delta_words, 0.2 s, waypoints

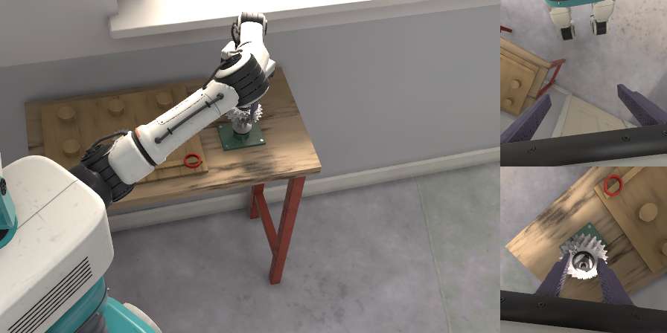R 77 1262 1152, 0 100 0, -85 0 53, 52. L -575 1009 755, 0 100 0, -61 0 -79, 128. Camera 1403, 6 80 60, 100 -7 0

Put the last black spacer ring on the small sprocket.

R up 11 tipaway 0 L right 0
